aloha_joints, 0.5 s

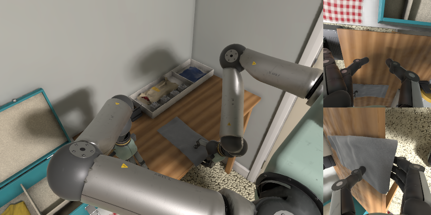R joints 96 -3 -140 126 -71 -53 44, 427 -89 0, 61 0 -79, -79 -1 -61, 54, tips 0 -37 145, 23 35 146, 0 35 146, -23 36 146. L joints 111 35 -123 100 -65 10 -27, 560 218 120, 6 -1 -100, 100 1 6, 39, tips 0 30 145, 23 -102 130, 0 -27 146, -23 -103 129. Torso joints 704. Base. Camera 96 459 886, 53 -49 -69, -70 -71 -3
[1.937, 0.616, -2.150, 1.743, -1.132, 0.179, -0.464, 0.31, 0.000, 0.030, 0.145, 0.023, -0.102, 0.130, 0.000, -0.027, 0.146, -0.023, -0.103, 0.129, 1.674, -0.057, -2.442, 2.203, -1.236, -0.926, 0.773, 0.43, 0.000, -0.037, 0.145, 0.023, 0.035, 0.146, 0.000, 0.035, 0.146, -0.023, 0.036, 0.146, 0.704, 0.000, 0.000, 0.000]

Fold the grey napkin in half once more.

[1.937, 0.616, -2.150, 1.743, -1.132, 0.179, -0.464, 0.31, 0.000, 0.030, 0.145, 0.023, -0.102, 0.129, 0.000, -0.027, 0.146, -0.023, -0.103, 0.129, 1.675, -0.070, -2.436, 2.219, -1.269, -0.922, 0.817, 0.34, 0.000, -0.030, 0.145, 0.023, 0.030, 0.146, 0.000, 0.030, 0.146, -0.023, 0.030, 0.146, 0.704, 0.000, 0.000, 0.000]
